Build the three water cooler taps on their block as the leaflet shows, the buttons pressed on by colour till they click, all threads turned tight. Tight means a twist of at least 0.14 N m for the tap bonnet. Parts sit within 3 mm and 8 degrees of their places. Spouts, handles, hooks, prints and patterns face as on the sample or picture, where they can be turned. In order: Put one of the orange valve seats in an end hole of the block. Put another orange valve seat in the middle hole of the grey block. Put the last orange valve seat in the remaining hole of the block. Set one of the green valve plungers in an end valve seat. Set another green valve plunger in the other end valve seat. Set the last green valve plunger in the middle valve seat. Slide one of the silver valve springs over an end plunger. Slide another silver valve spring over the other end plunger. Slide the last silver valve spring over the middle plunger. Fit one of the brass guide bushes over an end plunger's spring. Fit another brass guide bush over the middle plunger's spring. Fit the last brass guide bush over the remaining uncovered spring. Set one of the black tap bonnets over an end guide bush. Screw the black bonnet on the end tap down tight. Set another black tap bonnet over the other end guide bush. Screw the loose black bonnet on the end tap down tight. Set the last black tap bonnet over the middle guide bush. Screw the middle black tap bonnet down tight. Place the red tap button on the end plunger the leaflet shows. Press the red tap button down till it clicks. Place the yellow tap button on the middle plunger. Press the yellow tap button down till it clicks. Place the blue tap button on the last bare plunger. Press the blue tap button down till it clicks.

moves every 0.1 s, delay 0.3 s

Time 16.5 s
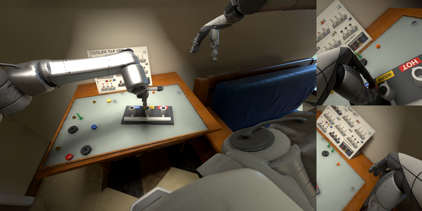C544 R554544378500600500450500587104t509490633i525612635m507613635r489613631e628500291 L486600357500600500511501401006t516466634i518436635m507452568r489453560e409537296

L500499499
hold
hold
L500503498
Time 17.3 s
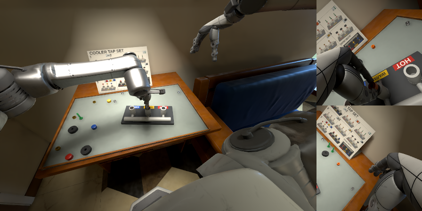C544 R554544378500600500450500587104t509490633i525612635m507613635r489613631e628500291 L488603356500600500508500400006t516466634i518436635m507452568r489453560e410538297

L499500498
hold
hold
L500498499
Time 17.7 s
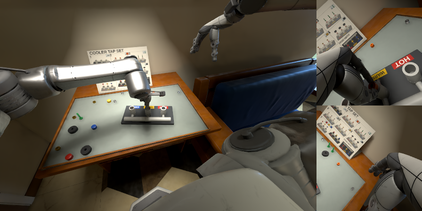C544 R554544378500600500450500587104t509490633i525612635m507613635r489613631e628500291 L488605356500600500508500400006t516466634i518436635m507452568r489453560e410540297

L500497499
L499499498
L499501498
hold
hold
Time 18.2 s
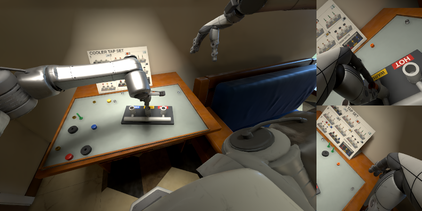C544 R554544378500600500450500587104t509490633i525612635m507613635r489613631e628500291 L488605356500600500508500400006t516466634i518436635m507452568r489453560e410540297

hold
Lt501495499i501505499
Lt500499500i500501500
Lt500501500i500499500
hold
